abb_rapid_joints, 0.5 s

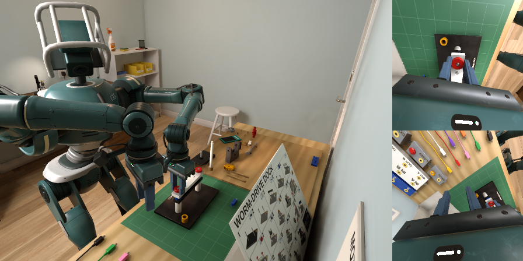R joints 127 30 -123 79 -58 85 152, 526 -202 239, 0 0 -100, -92 40 -1, 38. L joints 99 12 -99 84 -81 84 -29, 474 1 113, 0 0 -100, -99 15 0, 27. Torso joints 333. Base. Camera 859 -525 637, -47 77 -42, 85 53 3
T_ROB_R: MoveAbsJ [126.6,30.5,-123.3,79.2,-57.6,84.8,151.8], vmax, fine, tool0;
T_ROB_R: g_MoveTo 37.6;
T_ROB_L: MoveAbsJ [98.7,12.1,-99.2,83.5,-80.8,83.7,-28.6], vmax, fine, tool0;
T_ROB_L: g_MoveTo 26.8;
Set_torso [332.5];
Set_base [0.0,0.0,0.0];

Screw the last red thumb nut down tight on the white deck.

T_ROB_R: MoveAbsJ [126.6,30.5,-123.3,79.3,-57.6,84.8,151.8], vmax, fine, tool0;
T_ROB_L: MoveAbsJ [97.3,12.4,-97.1,83.7,-82.4,85.2,-91.4], vmax, fine, tool0;
T_ROB_L: g_MoveTo 20.9;
Set_base [0.0,0.1,0.0];
